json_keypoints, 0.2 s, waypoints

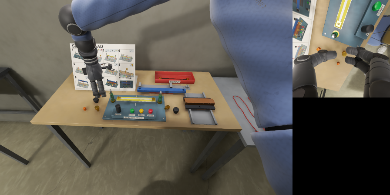R 673 200 118, -1 -1 -100, -98 -19 1, 22, tips 0 -23 158, 15 21 160, -15 21 160. Base. Head -4 43. Camera 139 -7 573, 72 -5 -69, -7 -100 0
{"arm": {"points": [674.7, 200.6, 238.2, 694.0, 203.9, 118.0, 652.9, 195.8, 118.4], "thumb": [0.0, -23.0, 158.5], "index": [15.2, 21.4, 159.9], "middle": [-15.2, 21.2, 159.9]}, "base": [0.0, 0.0, 0.000], "head": [-0.070, 0.758]}

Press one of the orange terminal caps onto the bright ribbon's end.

{"arm": {"points": [668.5, 250.5, 226.2, 688.4, 256.2, 106.2, 648.0, 245.3, 106.3], "index": [15.2, 21.5, 159.8], "middle": [-15.2, 21.4, 159.9]}, "base": [0.0, 0.1, 0.000]}
